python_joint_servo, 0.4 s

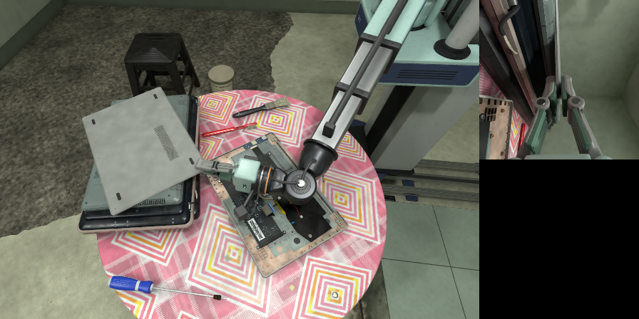R joints -62 74 124 124 -95 -72 15, 595 560 92, 99 -17 -1, 1 3 100, 4. Torso joints 564. Camera 457 890 620, 8 -56 -83, -99 -10 -3
arm.servo_j([-1.079, 1.285, 0.124, 0.124, -1.656, -1.264, 0.269])
arm.gripper.move(0.004)
torso.move(0.564)

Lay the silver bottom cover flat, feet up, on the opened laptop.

arm.servo_j([-1.097, 1.346, 0.117, 0.117, -1.620, -1.274, 0.203])
arm.gripper.move(0.000)
